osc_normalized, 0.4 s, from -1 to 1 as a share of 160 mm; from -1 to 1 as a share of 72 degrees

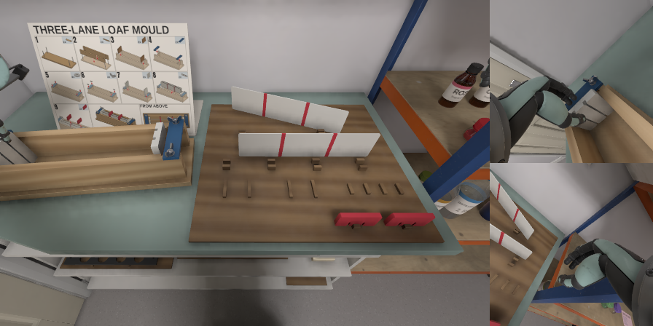R 480 -399 282, 0 0 -100, 99 -17 0, 21, tips 13 22 105, 20 56 105, 6 56 105. L 523 558 131, -1 9 -100, 8 -99 -9, 30, tips 13 -18 105, 18 -61 106, 4 -60 105. Base. Head 0 40. Camera 164 1 468, 65 0 -76, 0 -100 0

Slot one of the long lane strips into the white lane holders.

[0.000, 0.000, 0.000, 0.000, 0.000, 0.000, 0.48, 0.000, 0.000, 0.000, 0.000, 0.000, 0.000, 0.000, 0.000, 0.000, 0.048, -0.602, 0.110, -0.002, -0.002, -0.185, 0.49, 0.000, -0.041, -0.005, 0.000, 0.026, -0.003, 0.000, 0.013, 0.000, 0.000, 0.000, 0.000, 0.000, 0.000]
